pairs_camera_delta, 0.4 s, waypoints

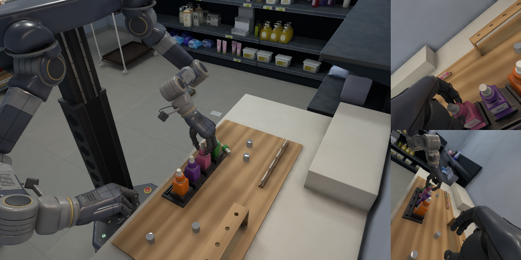R -175 197 684, 32 59 74, 73 -65 20, 36, tips 15 22 124, 24 72 125, 6 72 125, -10 40 66, -22 40 59. L 25 67 1008, 5 78 62, -85 -29 43, 19, tips 15 -31 123, 23 -65 125, 6 -65 125, -10 -40 64, -21 -39 58. Base. Camera 803, -5 -78 -63

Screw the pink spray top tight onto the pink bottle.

R: position x=+0 y=+0 z=+0 rotation rx=+0.0 ry=+0.0 rz=+0.0 grip=-1 thumb thumb_x=+0 thumb_y=+0 thumb_z=+0 middle middle_x=+0 middle_y=+0 middle_z=+0 ring ring_x=+0 ring_y=+0 ring_z=+0 little little_x=+0 little_y=+0 little_z=-1 | L: position x=-1 y=+0 z=+1 rotation rx=+1.7 ry=+19.4 rz=+16.0 grip=-15 thumb thumb_x=+2 thumb_y=-25 thumb_z=-9 index index_x=-2 index_y=+13 index_z=-4 middle middle_x=+0 middle_y=+14 middle_z=-5 ring ring_x=+0 ring_y=+0 ring_z=-5 little little_x=+0 little_y=-1 little_z=-4 | base forward=+0 left=+0 turn_left=+0.0
